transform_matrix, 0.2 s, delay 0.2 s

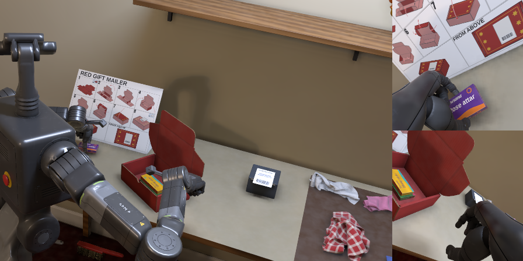R 420 -269 151, 20 7 -98, 91 37 21, 23, tips 15 21 124, 15 73 125, 6 44 74, -10 40 66, -22 39 59. L 412 371 29, 0 0 -100, -71 -70 0, 30, tips 15 -15 124, 15 -77 125, 7 -44 68, -10 -40 61, -21 -40 55. Base. Camera -495 -1154 1114, 63 61 -48, 74 -67 12
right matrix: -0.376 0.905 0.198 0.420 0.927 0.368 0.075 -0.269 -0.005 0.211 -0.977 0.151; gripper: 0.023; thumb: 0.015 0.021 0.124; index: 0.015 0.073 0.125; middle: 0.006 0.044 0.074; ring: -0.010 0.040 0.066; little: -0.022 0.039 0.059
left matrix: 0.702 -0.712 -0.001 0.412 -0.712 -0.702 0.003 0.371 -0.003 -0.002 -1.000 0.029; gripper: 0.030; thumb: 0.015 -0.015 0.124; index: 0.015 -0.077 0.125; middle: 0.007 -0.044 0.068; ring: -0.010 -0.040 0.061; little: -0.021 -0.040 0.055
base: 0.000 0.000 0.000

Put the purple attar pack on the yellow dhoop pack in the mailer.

right matrix: -0.376 0.905 0.198 0.420 0.927 0.368 0.075 -0.269 -0.005 0.212 -0.977 0.151; middle: 0.006 0.044 0.075
left matrix: 0.708 -0.707 -0.008 0.413 -0.707 -0.708 0.000 0.371 -0.006 0.006 -1.000 0.072; gripper: 0.015; thumb: 0.016 -0.028 0.122; index: 0.016 -0.065 0.123; middle: 0.007 -0.044 0.064; ring: -0.010 -0.041 0.057; little: -0.021 -0.040 0.052
